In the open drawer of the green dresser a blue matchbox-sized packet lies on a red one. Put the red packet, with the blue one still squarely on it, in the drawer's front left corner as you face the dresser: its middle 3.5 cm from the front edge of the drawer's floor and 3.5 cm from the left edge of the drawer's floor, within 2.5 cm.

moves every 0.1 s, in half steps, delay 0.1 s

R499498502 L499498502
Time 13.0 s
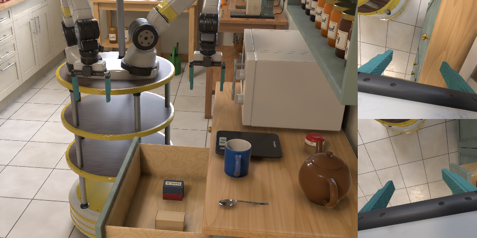C525 R418666632500600500599500489110e387543694 L528666663500600500599500489110e533563744

Le492490491
L498498503e474472485
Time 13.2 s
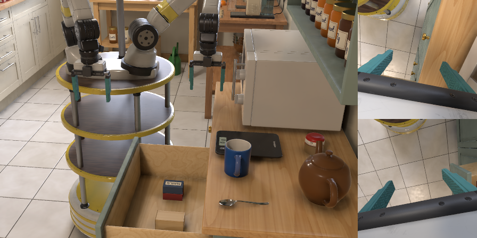C525 R418666632500600500599500489110e387543694 L528666663500600500599500489110e533563744

Le465460480
Le463462476
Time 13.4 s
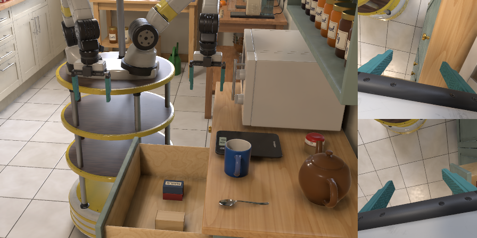C525 R418666632500600500599500489110e387543694 L528666663500600500599500489110e530560742

Le463464476
L492492504500496500460e463468482
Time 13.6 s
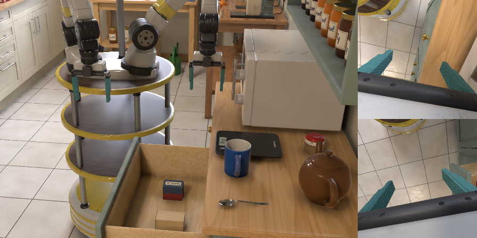C525 R418666632500600500599500489110e387543694 L528666663500600500599500489110e526556740

L478484506500486500460
L459472511500478500460
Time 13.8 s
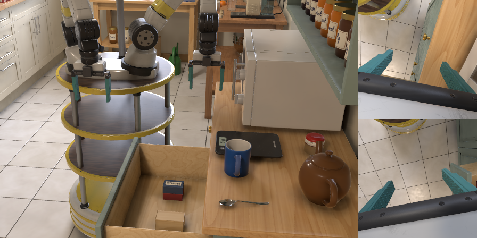C525 R418666632500600500599500489110e387543694 L527665663500600500600500492110e521552738

L438458515500474500500
L422446516500474500460
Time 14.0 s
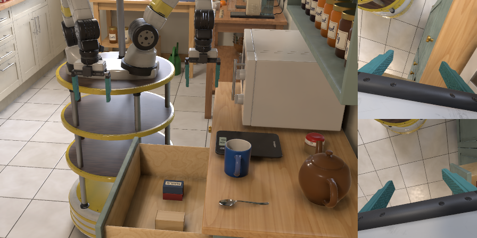C525 R418666632500600500599500489110e387543694 L522662664500600500600500501095e516548738

L412442516500472500500
L407444512499472502500e442472526
